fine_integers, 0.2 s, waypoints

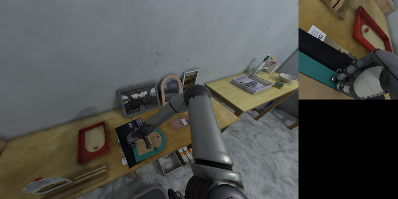R 411 -36 30, 1 0 -100, 31 95 0, 0, tips 11 33 104, 18 43 104, 4 44 104, -8 34 50. Base. Head -22 44. Camera 125 -32 683, 67 -27 -69, -37 -93 0
41053,-3566,2986,4995,30920,-3,0,1130,3299,10413,1837,4293,10406,402,4397,10405,-821,3405,4988,0,0,0,-3801,7645

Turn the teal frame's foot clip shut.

41015,-3956,2463,8355,30276,26,0,1451,5215,9630,1748,3732,10171,411,3608,10072,-822,3406,4874,5,-5,0,-3773,7652
